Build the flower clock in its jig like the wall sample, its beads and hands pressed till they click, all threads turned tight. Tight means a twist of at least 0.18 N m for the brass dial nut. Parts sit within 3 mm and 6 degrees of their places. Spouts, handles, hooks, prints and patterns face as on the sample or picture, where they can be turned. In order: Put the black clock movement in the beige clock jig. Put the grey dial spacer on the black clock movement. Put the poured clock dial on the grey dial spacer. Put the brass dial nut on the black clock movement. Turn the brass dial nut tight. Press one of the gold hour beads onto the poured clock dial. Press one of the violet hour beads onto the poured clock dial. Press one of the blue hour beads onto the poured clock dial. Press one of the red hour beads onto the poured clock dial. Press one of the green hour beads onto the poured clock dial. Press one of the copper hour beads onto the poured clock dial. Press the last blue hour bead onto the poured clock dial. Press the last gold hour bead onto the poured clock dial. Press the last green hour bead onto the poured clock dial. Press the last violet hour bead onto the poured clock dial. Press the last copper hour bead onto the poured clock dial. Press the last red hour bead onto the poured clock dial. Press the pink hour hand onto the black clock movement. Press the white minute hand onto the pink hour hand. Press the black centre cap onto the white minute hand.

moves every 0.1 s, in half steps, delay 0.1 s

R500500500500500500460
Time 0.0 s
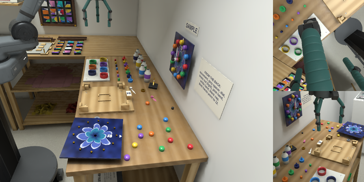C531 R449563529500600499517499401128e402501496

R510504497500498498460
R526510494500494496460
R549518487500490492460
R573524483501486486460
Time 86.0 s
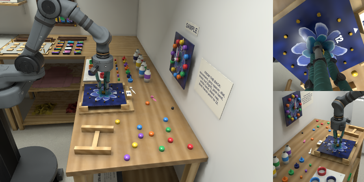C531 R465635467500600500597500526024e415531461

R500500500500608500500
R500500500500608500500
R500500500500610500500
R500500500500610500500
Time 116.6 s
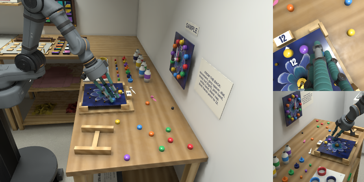C531 R479633450552585495534474410027e403526458

R498526500
R500528500
R500530500
hold
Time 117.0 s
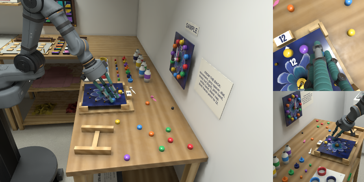C531 R479634450553585495534474410027e403526457

hold
R500520500
R500512500
R500502500
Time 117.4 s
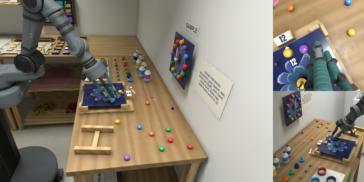C531 R479634450553585495534474410027e403526457

R500494500
hold
R500494500
hold
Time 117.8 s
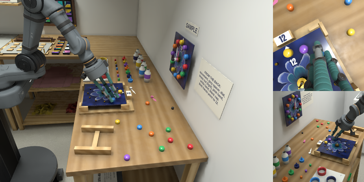C531 R479633450551586495534474410027e402527459

hold
hold
R500502500
R500506500500500500510
hold
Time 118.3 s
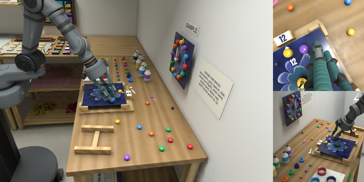C531 R479633450551586495534474410027e402526459

hold
hold
R500498500
R500484500
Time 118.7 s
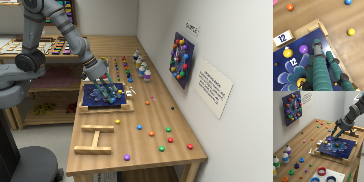C531 R479634450551586495534474410037e402527459

R504468498500502500504
R525466478500504498500
R549476457500504496500
R570492437500504496500
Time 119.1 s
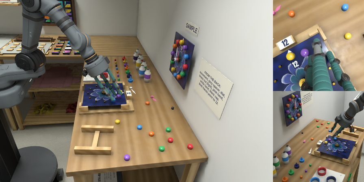C531 R483628447552585494533474409042e400526460

R578502435500506496500
R578506435500506496500
R580510435498504494500
R582512433498504494500
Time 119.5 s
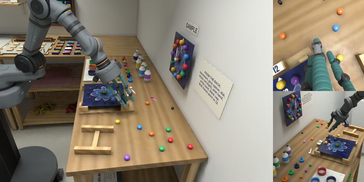C531 R499628433553584492529473408041e412530451

R582512433500506494500
R580512435500506494500
R580512433500504494500
R582512435500504492500
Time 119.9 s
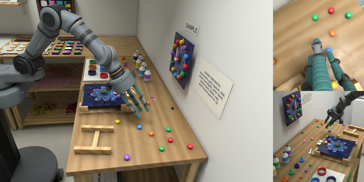C531 R517631419555583489524471407042e425539442

R580512435500506492500
R580512435498506494500
R580510435498504494500
R578512437500504494500
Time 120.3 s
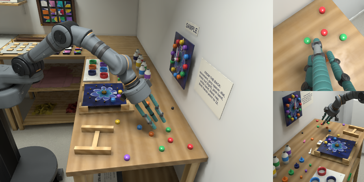C531 R534633405557581486520470407042e437552433

R569512446500504494500
R546514465
R525514484
R512508493500500496500
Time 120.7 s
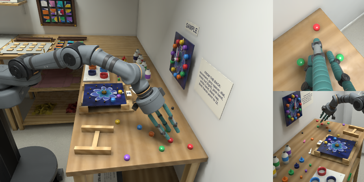C531 R546636395558580485517470406041e446569424

R506504498
R504502500
hold
hold
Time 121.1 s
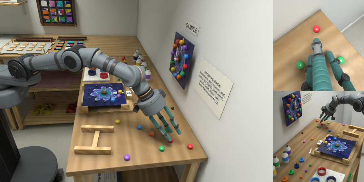C531 R547637394559579485516469406041e447572423

hold
R500514504
R502528506
R502534506
R502528502
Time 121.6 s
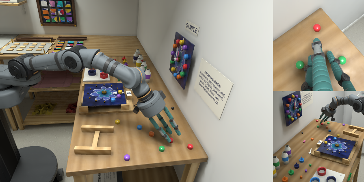C531 R547640395559579485517469406041e448573424

R500516500
R500506498
hold
hold
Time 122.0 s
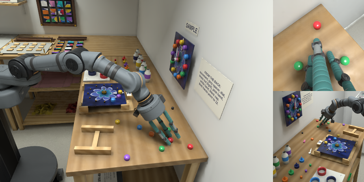C531 R547644395560579485516469406041e448575424

R500500500500500500485
hold
hold
hold
hold
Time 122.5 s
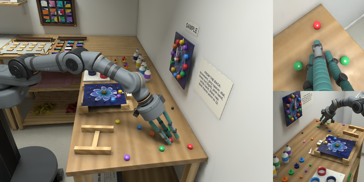C531 R547644395560579485516469406029e448575424

hold
R500500500500500500497
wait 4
R500482500500504500490
R494464502500508500490
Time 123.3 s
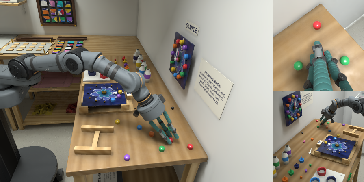C531 R547644395560579485516469406028e448575424

R471458520500516500490
R442468538500522500500
R421474553498528502500e454422593
R412482560498530502500e450440601
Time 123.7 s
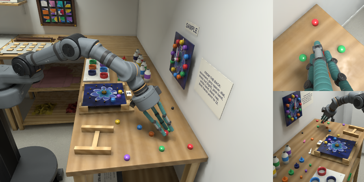C531 R539636400558578477504470405028e444563431

R408484562500530502500e444452598
R406486560500530504500
R405486558500530504500
R408486560498530502500
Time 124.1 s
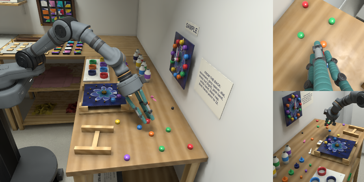C531 R519632413552579466484470406027e431552451

R406486560498530502500
R406484560500530502500
R406484560500530504500
R406486560500530504500
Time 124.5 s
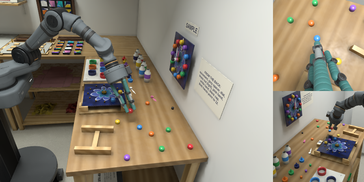C531 R500629425544578456465470411027e417546468

R406490562500530502500
R406494562498530502500
R409496558498528502500
R417500553500526502500
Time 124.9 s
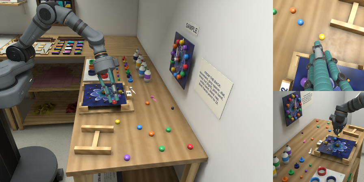C531 R480626438534578448448470420027e404542480

R440508538500520502500
R467514520500512502500
R484514507
R494508504
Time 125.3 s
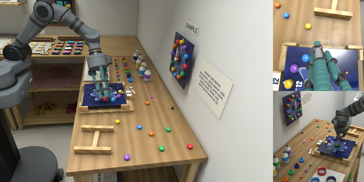C531 R469627445527578444439469427027e398540486

hold
hold
hold
R502510498
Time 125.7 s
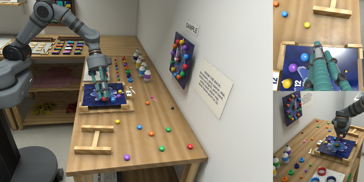C531 R468628445527579444439469427027e398541486

R502518498
R502520500
R500514500
R500506500
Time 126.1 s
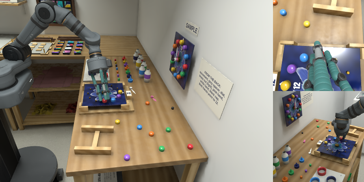C531 R469632445527579444439469427027e399542486

hold
hold
R500508500
R500514500
R500516500
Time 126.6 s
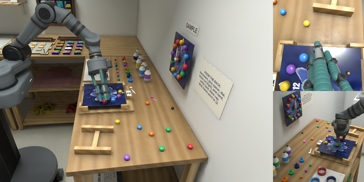C531 R469633445527579445439469427027e400543486

R500520500
R500524500
R500524500
hold
